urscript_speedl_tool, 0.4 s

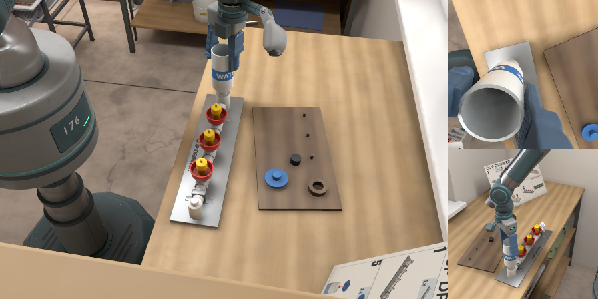R 19 628 837, 1 100 0, 76 -1 -65, 58. Base. Camera 795, 0 75 66, 100 0 0

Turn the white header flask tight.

speedl(in_tool([0.000, 0.000, 0.000, 0.00, 0.01, 0.01]), a=5)
rq_move(47)
set_base([0.000, 0.000, -0.002])
